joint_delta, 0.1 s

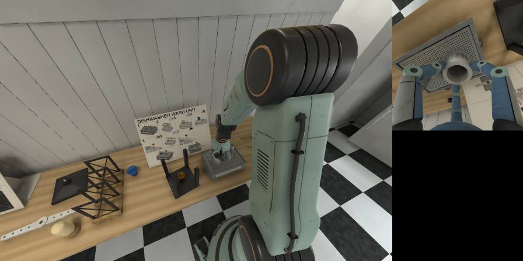R joints 22 15 129 7 27 -53, 334 -138 114, 3 0 -100, 91 42 3, 49, tips 0 -32 145, 26 18 145, -32 14 145. Torso joints 290. Base. Camera 41 170 724, 61 -35 -71, -50 -86 0

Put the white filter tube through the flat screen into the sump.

R501511499509492401485t500530486i469475479m541484478 B500500500
